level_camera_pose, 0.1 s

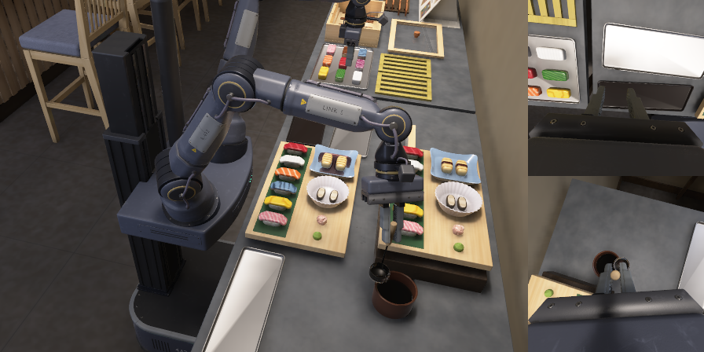R 269 696 636, 6 87 -49, -99 0 -12, 12. L 303 721 1455, 0 100 0, -25 0 -97, 37. Base. Camera 1753, 1 65 76, 100 -2 0
R567674409506587451401500488012 L576680614500600500475500403037 B500500500

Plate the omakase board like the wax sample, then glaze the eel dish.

R569674395506587450401500487000
